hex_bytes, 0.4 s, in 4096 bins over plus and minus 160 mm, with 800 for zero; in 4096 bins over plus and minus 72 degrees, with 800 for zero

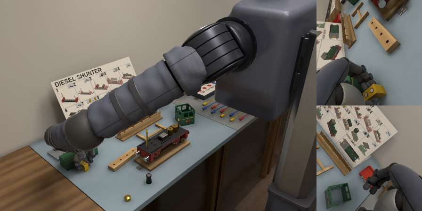R 182 513 1259, 0 100 0, -93 0 37, 32, tips 15 23 124, 24 70 125, 6 70 125, -10 40 66, -21 39 60. L -279 748 911, -17 98 13, -61 0 -79, 19, tips 16 -30 124, 24 -65 125, 6 -64 125, -10 -40 66, -21 -39 59. Base. Camera 774, 0 48 88, 100 0 0

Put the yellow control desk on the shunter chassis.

800800800800800800ABB800800800800800800800800800800800800800800800800800800800800800FD27F47F080180182B80280080B802800800800800800800800800800
